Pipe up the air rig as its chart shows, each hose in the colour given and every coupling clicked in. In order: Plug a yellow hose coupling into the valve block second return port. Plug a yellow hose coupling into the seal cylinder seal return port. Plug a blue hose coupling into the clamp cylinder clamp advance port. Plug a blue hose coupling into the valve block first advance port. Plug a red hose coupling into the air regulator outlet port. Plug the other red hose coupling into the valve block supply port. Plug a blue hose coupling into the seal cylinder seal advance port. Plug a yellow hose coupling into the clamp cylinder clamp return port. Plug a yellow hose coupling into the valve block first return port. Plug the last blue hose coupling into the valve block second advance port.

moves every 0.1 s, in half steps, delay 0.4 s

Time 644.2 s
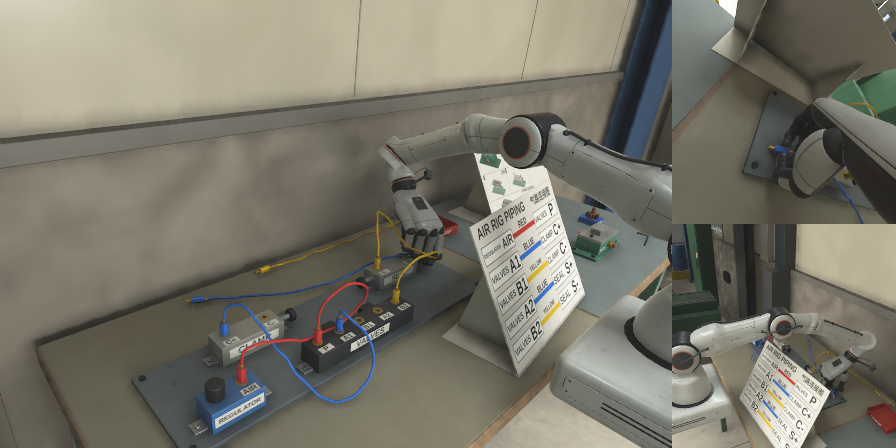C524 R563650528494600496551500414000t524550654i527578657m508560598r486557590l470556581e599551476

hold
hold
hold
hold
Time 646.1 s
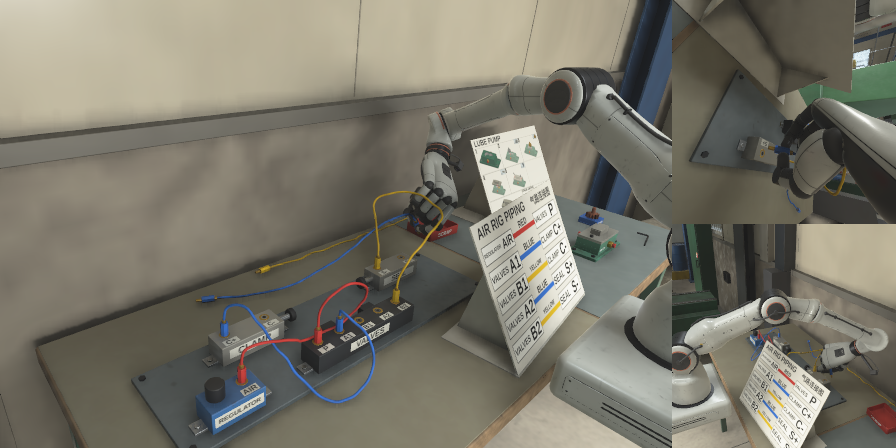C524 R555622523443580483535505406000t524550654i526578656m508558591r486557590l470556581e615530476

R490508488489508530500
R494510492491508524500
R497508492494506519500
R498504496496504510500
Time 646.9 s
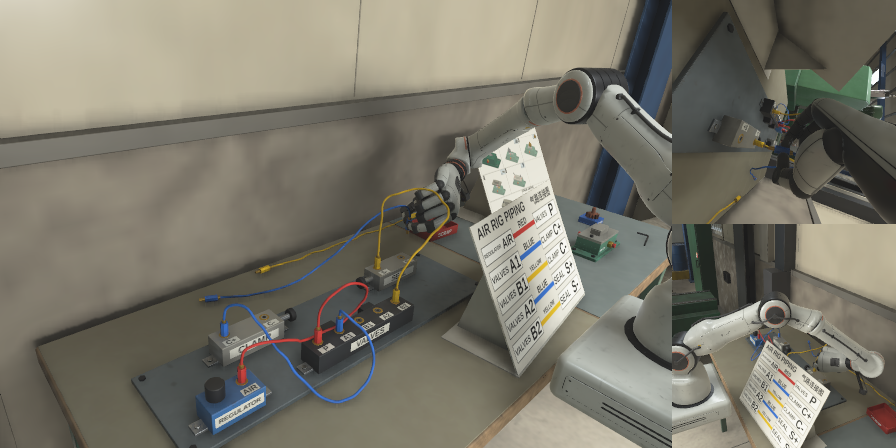C524 R549619519414548481522500403000t524550654i526578656m508558591r486557590l470556581e622530479

hold
R497518494497498500500
R493538493492498500500
R490550493489498500500
R491548495492500500500
R494540495493500499500
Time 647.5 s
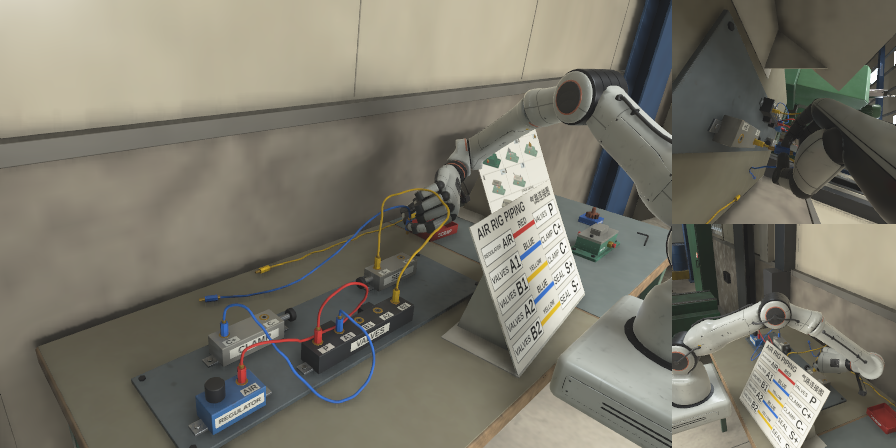C524 R549619519414547481522500402000t524550654i526578656m508558591r486557590l470556581e622530479

R497528497
R500520497
R500516497
R500514497
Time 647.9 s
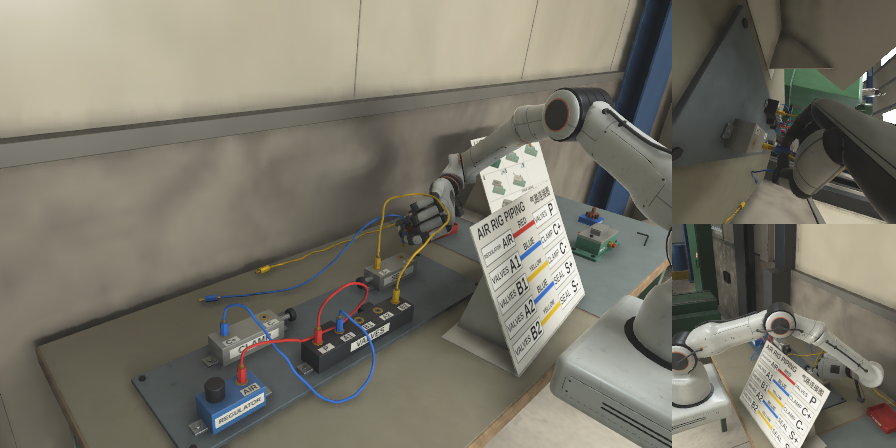C524 R547628518414546476524493403000t524550654i526578656m508558591r486557590l470556581e620541483

R501514499500500500500
hold
hold
R500502497
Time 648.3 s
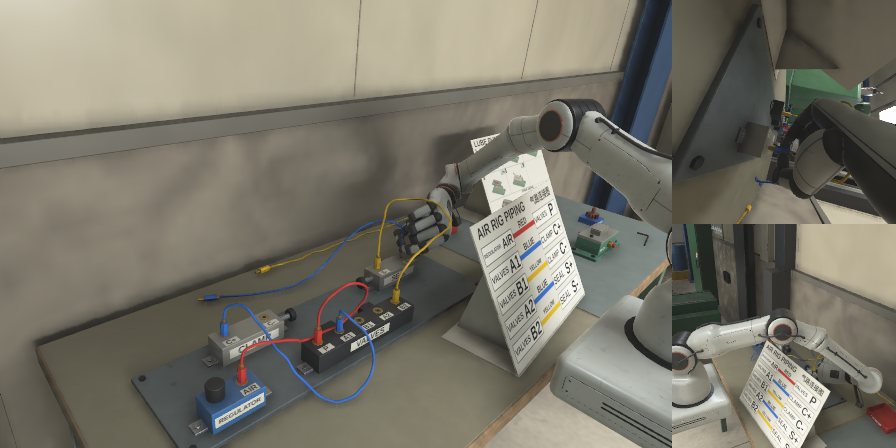C524 R546634517415546475524492403000t524550654i526578656m508558591r486557590l470556581e619545484

hold
hold
R500508497493500499500
R500514497487500496500
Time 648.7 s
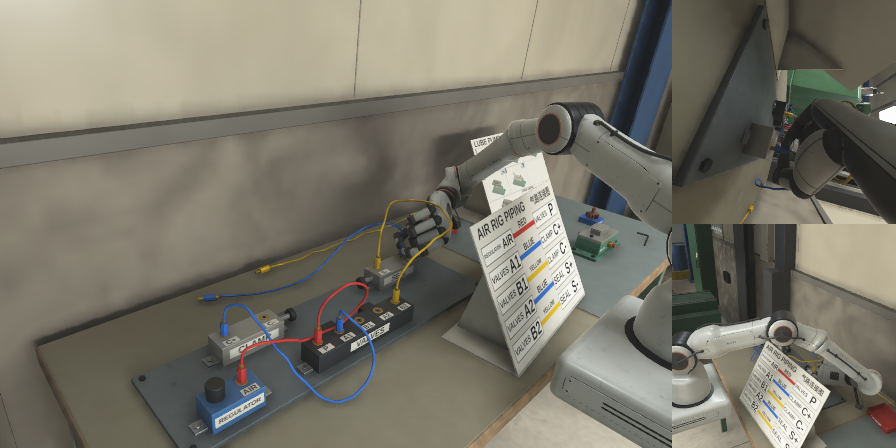C524 R547635517415546475524491403000t523550653i526579656m508558591r486557590l470556581e619547484

R499520499486500498500
R497520497486500498500
R497520497488500492500
R497520497488500489500
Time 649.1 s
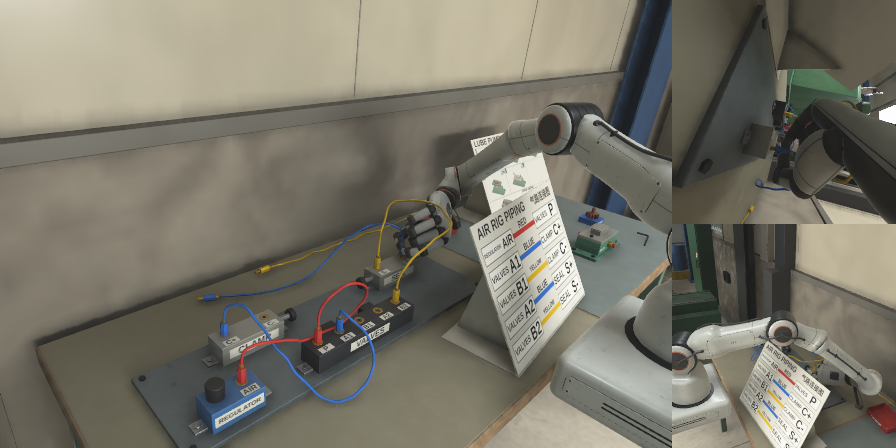C524 R547636517415546475523490403000t523550653i526579656m508558591r486557590l470556581e619548485

R499516499489500503500
R501518499491500516500
R503518497502500515500
R501516493513500509500
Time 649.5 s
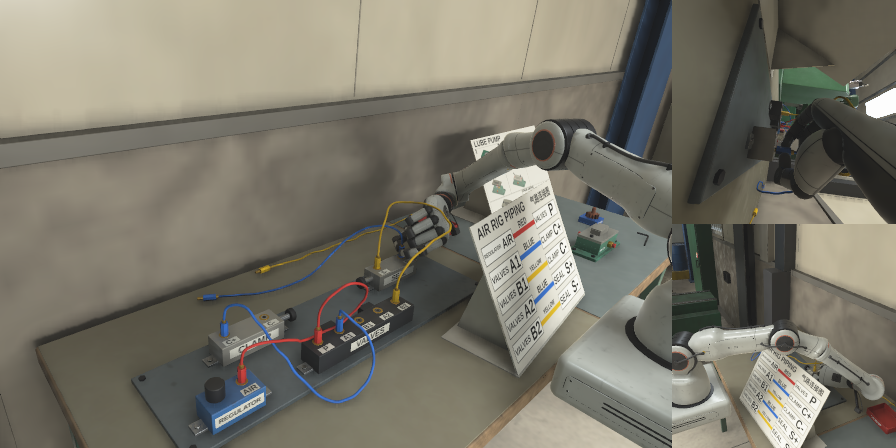C524 R546638518417547470522479405000t522551653i526579656m508558591r486557590l470556581e618556486

R500512492510498501500
R498512493501498493500
R497514494497498492500
hold
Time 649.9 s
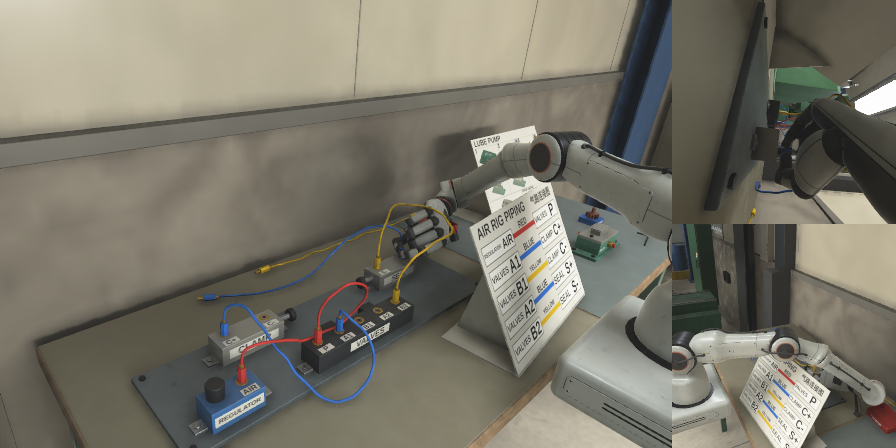C524 R546638518414541469523478405000t520552652i526580657m508558591r486557590l470556581e619559487

hold
R500506494506500503500
R501498493512500505500
R501494493514500505500
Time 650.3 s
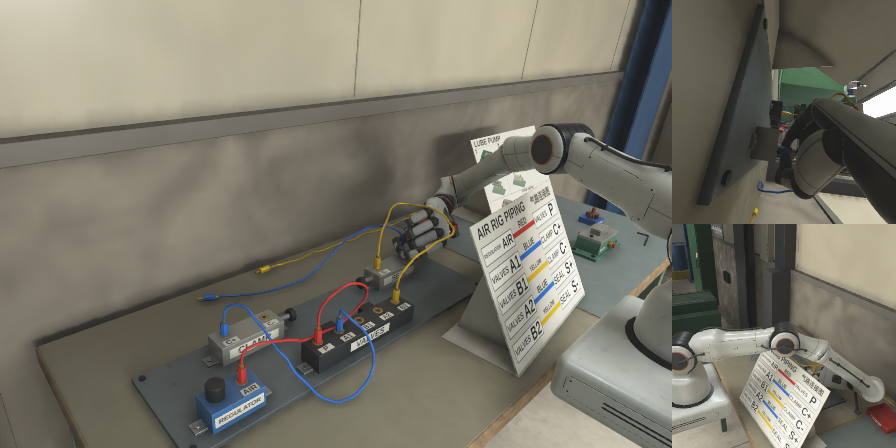C524 R546639518416545470523479405000t520552652i526580656m508558591r486557590l470556581e619558486

R503492494513500504500
R501492496
hold
hold
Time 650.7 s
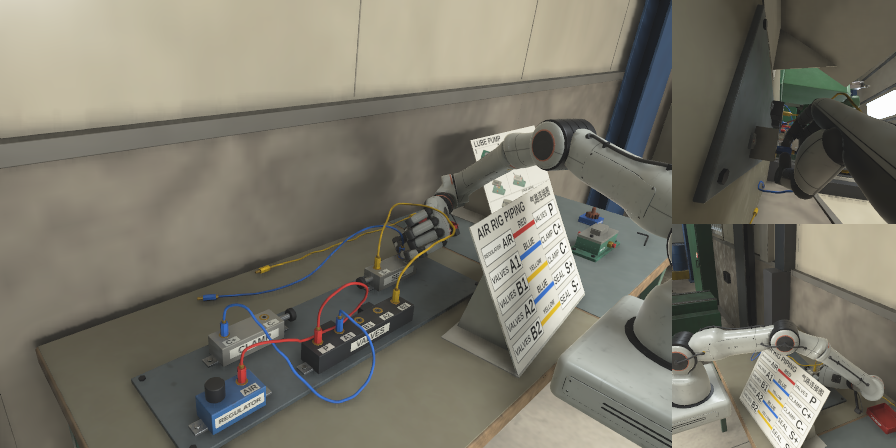C524 R547638518415545472523483404000t521551652i526579656m508558591r486557590l470556581e619554486

hold
R501500499t502511496i502488494
R501506499t500501500i500499500
R500506497t500499500i500501500
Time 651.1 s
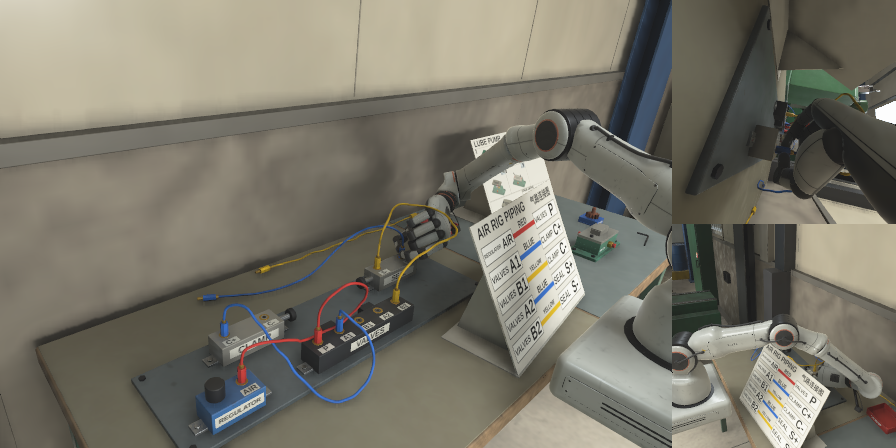C524 R547638517415545474523488403000t523551653i526579657m508558591r486557590l470556581e619550485

Rt501498500
R500500497t501498500i500501499
R500496497t501498500i500502500
R501494499t501491501i498511499m500501506r500500502l500500502
R504496498t501487503i498513500m501501508r500500503
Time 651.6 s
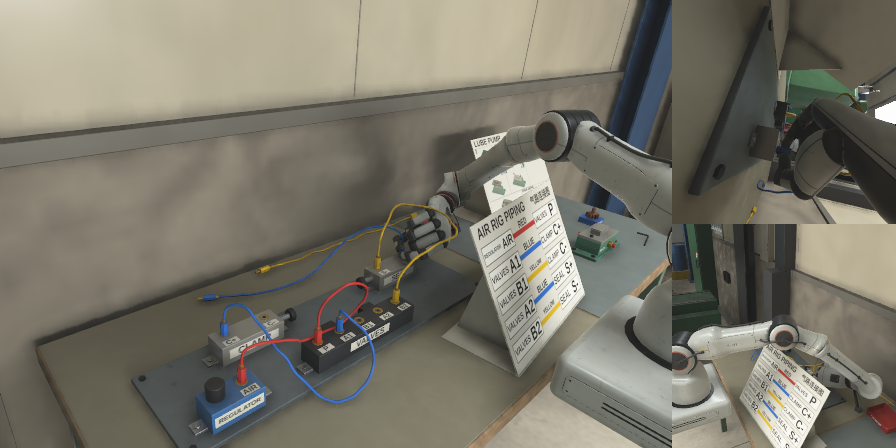C524 R547638517415545474523488403000t521549653i526581658m508558591r486557590l470556581e619551485

R516492504t501492501i499509499m501501508r500500503l500500503
R527486506t501499500i500503500m501502507
R536480508t501503499m500503506r500500501
R536474508l500500501
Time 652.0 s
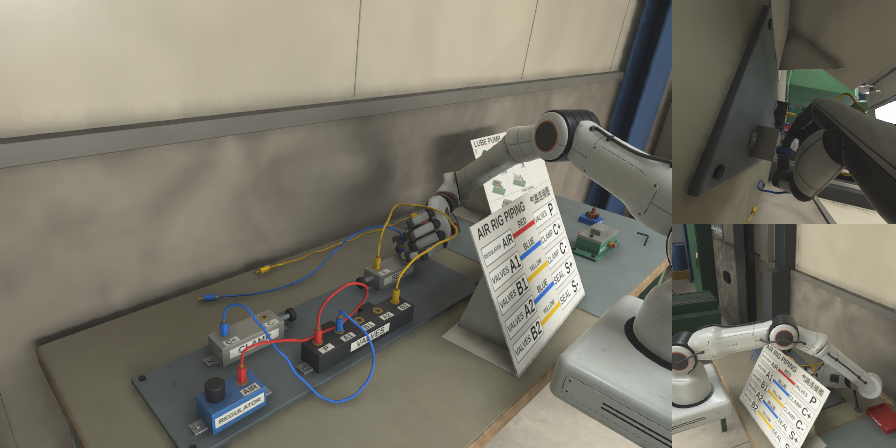C524 R547638517415545474523488403005t523545653i525585657m508558592r486557590l470556581e619550485

R537462510m500502503
R537448510500498500500t500501500
R529430507
R517416502
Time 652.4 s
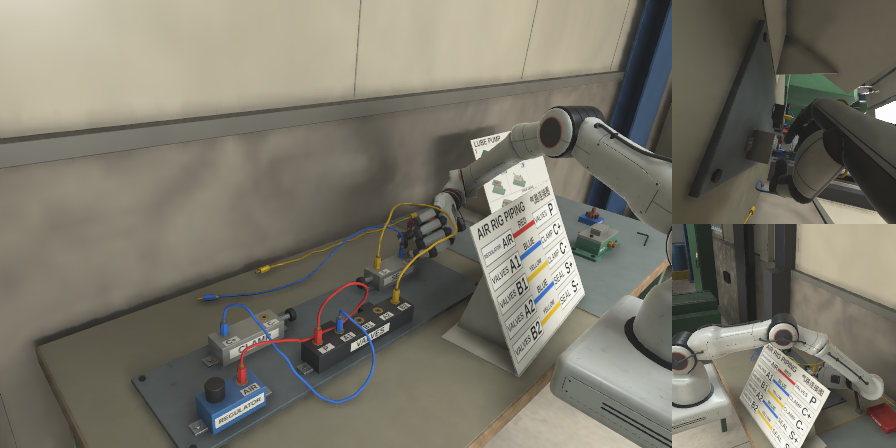C524 R552636519415545474523488403017t524538654i524594656m509560603r486557593l470556584e622548485

R507402501
R501402499
R498418496
R498438496
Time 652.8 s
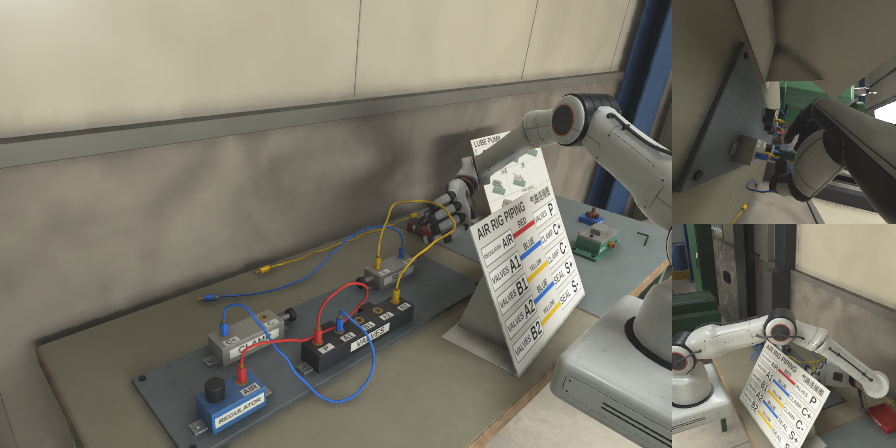C524 R559625521415545474523489403017t524539654i524594657m509562606r486557593l470556585e626541484

R498466496
hold
hold
hold
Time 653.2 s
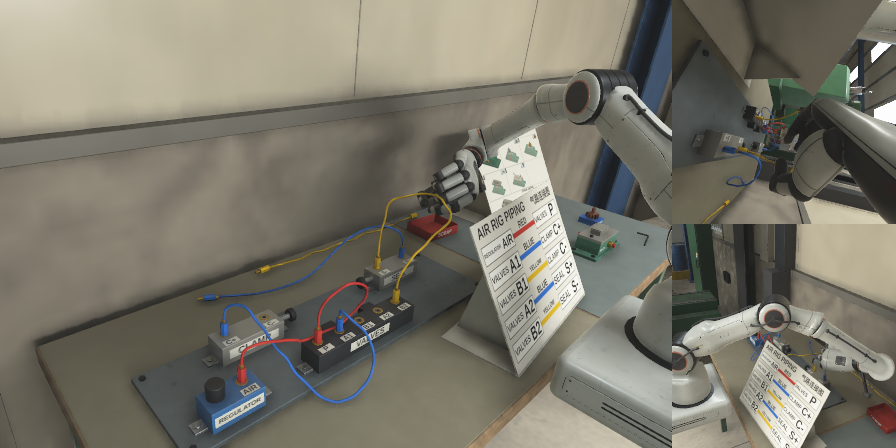C524 R560606521415546475523489403017t524540654i524594657m509562606r486557593l470556585e628530480

R497496497504498501500t500502500i500497500
R496494496509494502500t500508500i500492500
R491490492514490502500t500511500i501488500
R488486492520486502500t500509500i500495500
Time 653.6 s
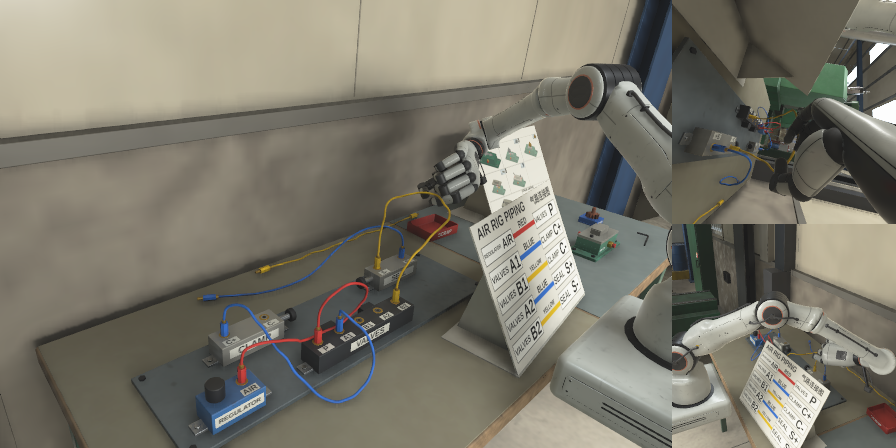C524 R560602521415546474523489403017t524540654i524594657m509562606r486557593l470556585e628528479

R484482491526482502500t500505500i500495500
R481482491527480503500t501499498i501495497m500500498r500500499l501500499
R480480490527478503500t500496500i500498500m499500500r500500501l501500500
R480480490530478503500t500501500i500499500m500500501
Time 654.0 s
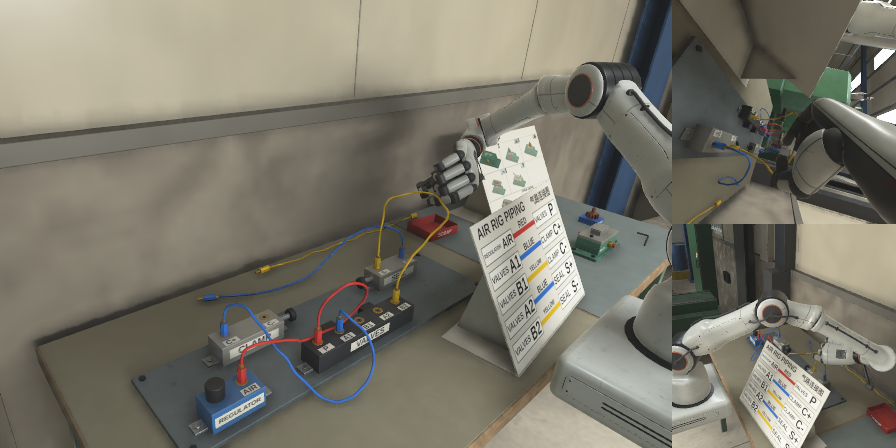C524 R559601521415546473528495404006t524546655i525587657m509562606r486557593l470556585e627527478

R481480491530478503500t500506498i501494498m500500499r500500498l500500499
R481480491527478503500t500502500i500499500m500500501r499500500l500500501
R480480492527476503500t500503499i500497499m500500499r500500499l500500499
R481480491527476503500t500499502i500503502m500500501r500500501l500500501
